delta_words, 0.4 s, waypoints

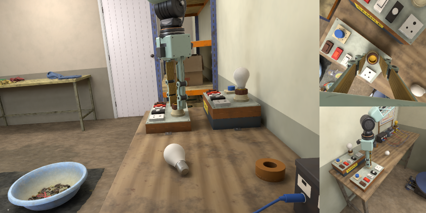R 49 198 841, 0 100 0, 42 0 -91, 53. Base. Camera 294, -2 25 97, 100 9 0

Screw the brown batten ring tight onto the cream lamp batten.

R right 0 ccw 38 B500500500
